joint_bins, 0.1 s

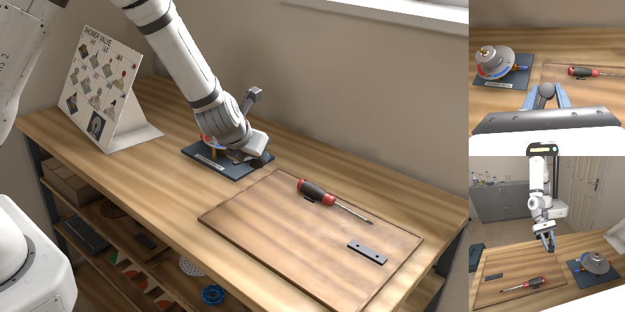R joints 19 30 123 118 23 39, 621 -109 129, 66 14 -74, 18 -98 -2, 33. Torso joints 526. Base. Camera -15 -664 639, 61 60 -52, 70 -72 -1

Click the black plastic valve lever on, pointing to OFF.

118 125 126 121 124 138 1 128 128 128 128
